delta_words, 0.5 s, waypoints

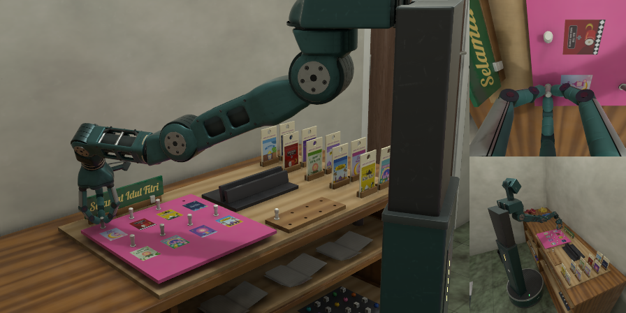R -373 608 1424, 2 100 1, 18 1 -98, 11, tips 0 -14 151, 13 7 151, -11 6 151. Base. Camera 676, -1 30 95, 100 4 0

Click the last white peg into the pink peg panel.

R right 53 up 33 away 6 open 17t500491501i506504501m492504500
